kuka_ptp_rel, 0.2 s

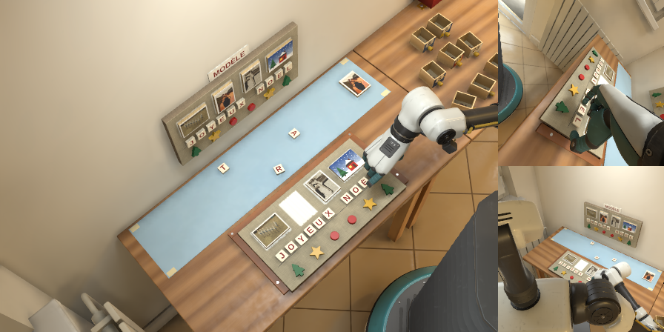R joints -17 40 134 48 -74 -27, 328 -261 59, 4 -12 -99, 61 79 -7, 40, tips 15 10 116, 15 85 117, 7 44 74, -10 40 66, -21 39 59. Torso joints 371. Base. Camera 454 399 1298, 15 -45 -88, -98 -16 -8

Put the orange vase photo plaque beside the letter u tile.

PTP_REL {A1 0.71, A2 12.87, A3 -6.09, A4 11.36, A5 9.72, A6 0.12}
GRIP(40.0)
SET_thumb({thumb_x 0.5, thumb_y -1.7, thumb_z 0.4})
